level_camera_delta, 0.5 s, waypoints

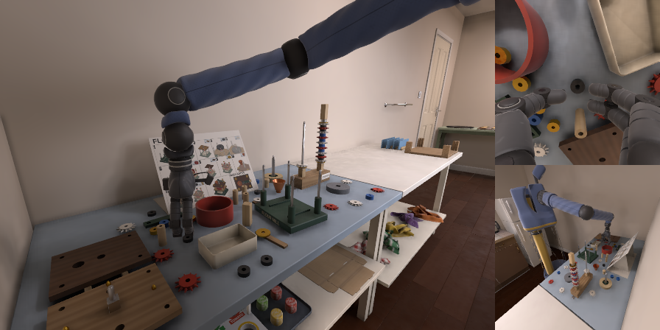R -181 338 579, 0 100 -1, 15 -1 -99, 34, tips 0 -29 159, 15 27 160, -15 27 160. Base. Camera 376, 0 25 97, 100 1 0

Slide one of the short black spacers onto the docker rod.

R502519502500500500495t500502500i500499500m500500500 B500500501
